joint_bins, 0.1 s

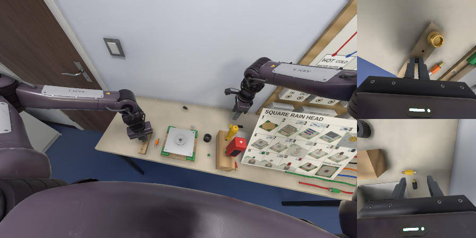R joints 104 27 -127 70 -65 22 -133, 593 -237 99, 0 0 -100, 100 -5 0, 50. L joints 99 55 -125 117 -63 -7 -3, 388 243 37, 0 0 -100, 48 -88 0, 8. Torso joints 783. Base. Camera 129 12 634, 58 9 -81, 16 -99 0

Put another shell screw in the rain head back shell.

128 128 128 128 128 128 128 116 131 129 130 131 123 130 131 0 128 128 128 128
